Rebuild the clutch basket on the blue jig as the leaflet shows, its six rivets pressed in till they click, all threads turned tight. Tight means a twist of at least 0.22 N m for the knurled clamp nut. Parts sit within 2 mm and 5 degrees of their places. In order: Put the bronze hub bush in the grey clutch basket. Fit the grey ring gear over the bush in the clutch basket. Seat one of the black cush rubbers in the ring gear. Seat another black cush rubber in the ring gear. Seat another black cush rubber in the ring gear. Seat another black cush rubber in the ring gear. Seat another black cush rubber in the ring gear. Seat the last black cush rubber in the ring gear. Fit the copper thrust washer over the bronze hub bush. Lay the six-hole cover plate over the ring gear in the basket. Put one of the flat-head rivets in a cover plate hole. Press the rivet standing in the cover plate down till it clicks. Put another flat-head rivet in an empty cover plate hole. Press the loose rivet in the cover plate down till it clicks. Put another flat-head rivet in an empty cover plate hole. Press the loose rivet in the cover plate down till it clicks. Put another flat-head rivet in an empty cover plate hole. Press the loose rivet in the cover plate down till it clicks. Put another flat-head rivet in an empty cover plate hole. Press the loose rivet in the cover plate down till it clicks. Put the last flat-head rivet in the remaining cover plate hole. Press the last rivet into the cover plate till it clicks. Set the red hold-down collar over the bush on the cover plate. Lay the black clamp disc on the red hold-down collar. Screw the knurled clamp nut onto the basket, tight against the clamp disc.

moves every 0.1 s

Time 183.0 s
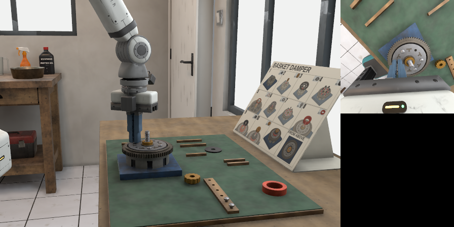C513 R477565466500600500595500469004e431433433

R500500500
R500497500500500500511
hold
hold
hold
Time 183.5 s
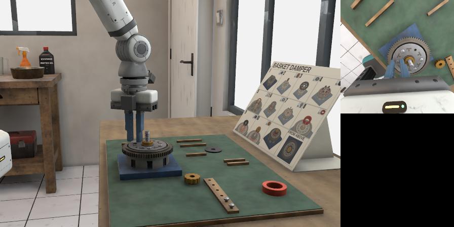C513 R477565466500600500595500469015e431433432

R500501500
R500504500
R500504500
R500502500
R500500500
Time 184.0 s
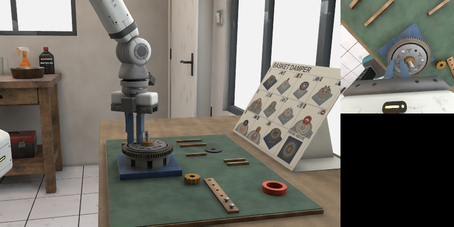C513 R477566466500600500595500469015e431433433

hold
R500500500500500500485
hold
hold
hold
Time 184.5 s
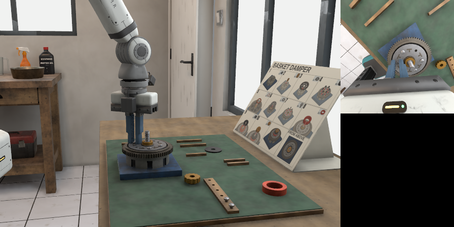C513 R477566466500600500595500469010e431433433

R500499500
R500497500
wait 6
R500497500500500500510
R500497500500500500506
hold
hold
hold
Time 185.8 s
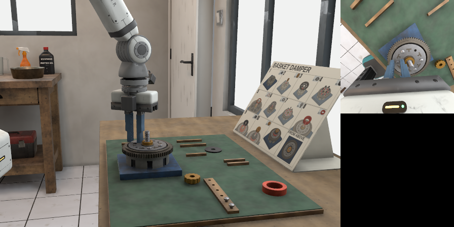C513 R477565466500600500595500469016e431433432

hold
hold
R500494500
R500485499
R502473497
R506466493
